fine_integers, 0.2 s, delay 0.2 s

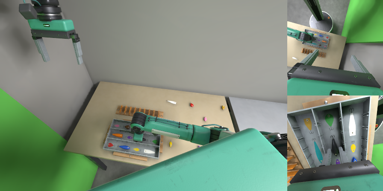R 424 -103 868, -1 0 -100, -88 47 1, 26. L 583 116 1380, -24 14 -96, 41 91 2, 110. Base. Head -19 50. Camera 128 -25 1648, 60 -21 -77, -32 -95 0
42356,-10286,86823,16156,-26869,-38,2639,58316,11574,137964,-5941,-28061,-1199,11000,0,0,0,-3303,8800

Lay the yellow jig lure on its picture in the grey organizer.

41403,-12111,89838,18461,-25340,-41,2639,58310,11596,137962,-5940,-28062,-1209,11000,4,-5,-1,-3310,8800
